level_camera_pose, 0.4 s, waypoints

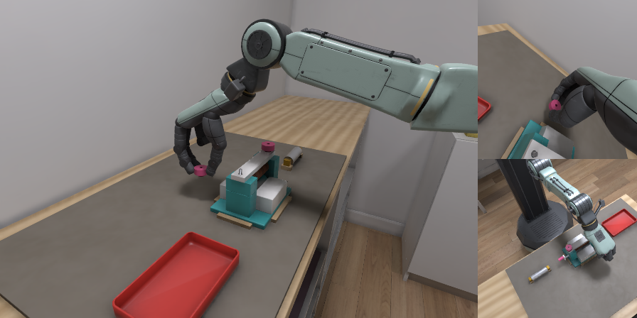R -70 241 500, 1 100 -1, -90 1 44, 21, tips 19 36 148, 30 77 150, 8 76 150, -13 51 67. Camera 334, 1 41 91, 100 -2 0
R483560375501600499410501544021t500500500i500500500m500500500r500500500

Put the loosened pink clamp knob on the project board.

R478571378500600500434500575006t502513496i500496499m500493497
